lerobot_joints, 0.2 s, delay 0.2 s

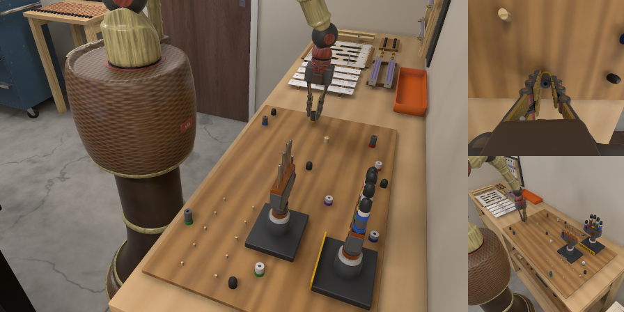R joints -37 38 38 76 0 28 120, 511 368 55, 0 0 -100, -99 -13 0, 17. Torso joints 416. Base. Camera 783 -794 693, -37 72 -58, 89 46 0
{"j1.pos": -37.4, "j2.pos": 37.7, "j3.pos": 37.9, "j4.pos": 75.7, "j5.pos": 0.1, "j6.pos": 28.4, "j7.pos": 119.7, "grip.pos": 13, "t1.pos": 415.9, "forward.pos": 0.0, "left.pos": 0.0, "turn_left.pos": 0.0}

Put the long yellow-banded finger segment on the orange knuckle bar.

{"j1.pos": -33.6, "j2.pos": 28.9, "j3.pos": 38.0, "j4.pos": 82.2, "j5.pos": 0.2, "j6.pos": 30.5, "j7.pos": 115.8, "grip.pos": 11, "t1.pos": 416.0, "forward.pos": -0.1, "left.pos": 0.0, "turn_left.pos": 0.0}
